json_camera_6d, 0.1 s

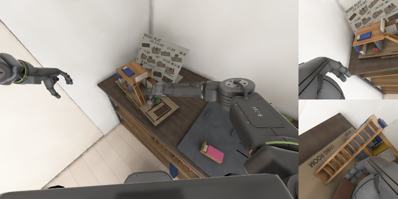R -1 -3 741, 3 56 83, -64 -63 45, 41, tips 12 12 104, 19 66 105, 5 66 105, -8 36 47, -19 35 42. L -332 -42 426, 0 61 79, -11 78 -61, 60, tips 13 -3 105, 20 -75 105, 5 -75 105, -8 -33 56, -18 -33 50. Base. Camera 640, 0 -61 -79
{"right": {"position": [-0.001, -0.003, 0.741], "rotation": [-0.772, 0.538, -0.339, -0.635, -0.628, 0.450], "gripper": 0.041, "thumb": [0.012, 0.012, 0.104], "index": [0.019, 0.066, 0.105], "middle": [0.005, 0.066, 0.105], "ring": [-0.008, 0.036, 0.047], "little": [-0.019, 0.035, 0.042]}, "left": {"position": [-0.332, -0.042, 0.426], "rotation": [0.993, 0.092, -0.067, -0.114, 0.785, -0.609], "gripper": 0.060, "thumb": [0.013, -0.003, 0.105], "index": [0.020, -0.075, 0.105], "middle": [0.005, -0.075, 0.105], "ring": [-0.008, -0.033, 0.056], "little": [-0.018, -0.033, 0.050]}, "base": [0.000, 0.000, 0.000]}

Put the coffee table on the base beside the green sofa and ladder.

{"right": {"position": [-0.001, -0.004, 0.744], "rotation": [-0.775, 0.508, -0.376, -0.632, -0.610, 0.478], "gripper": 0.026, "thumb": [0.014, 0.031, 0.101], "index": [0.019, 0.056, 0.104], "middle": [0.005, 0.056, 0.102], "ring": [-0.008, 0.035, 0.047], "little": [-0.018, 0.035, 0.042]}, "left": {"position": [-0.332, -0.042, 0.426], "rotation": [0.993, 0.093, -0.067, -0.114, 0.785, -0.609], "gripper": 0.060, "thumb": [0.013, -0.003, 0.105], "index": [0.020, -0.075, 0.105], "middle": [0.005, -0.075, 0.106], "ring": [-0.008, -0.033, 0.056], "little": [-0.018, -0.032, 0.050]}, "base": [0.000, 0.000, 0.000]}
